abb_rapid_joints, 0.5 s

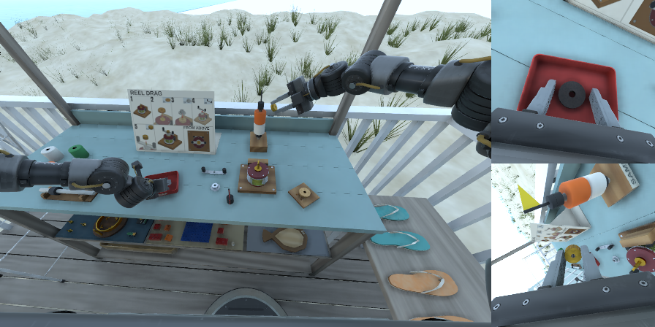R joints 110 29 -118 73 -17 32 -167, 724 -107 281, 31 75 -58, -35 -47 -81, 26. L joints 92 53 -124 120 -41 -57 -28, 549 369 21, 69 15 -71, 21 -98 0, 58. Torso joints 721. Base. Camera 131 1 578, 70 1 -72, 2 -100 0
T_ROB_R: MoveAbsJ [109.8,28.6,-117.7,72.8,-16.8,32.4,-166.8], vmax, fine, tool0;
T_ROB_R: g_MoveTo 26.3;
T_ROB_L: MoveAbsJ [91.8,53.4,-123.8,120.4,-41.3,-57.1,-27.5], vmax, fine, tool0;
T_ROB_L: g_MoveTo 57.8;
Set_torso [720.9];
Set_base [0.0,0.0,0.0];

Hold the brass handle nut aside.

T_ROB_R: MoveAbsJ [110.0,28.6,-117.7,72.6,-16.9,32.7,-166.8], vmax, fine, tool0;
T_ROB_R: g_MoveTo 13.8;
T_ROB_L: MoveAbsJ [102.9,47.5,-122.7,128.2,-57.7,-52.4,-11.5], vmax, fine, tool0;
Set_torso [718.4];
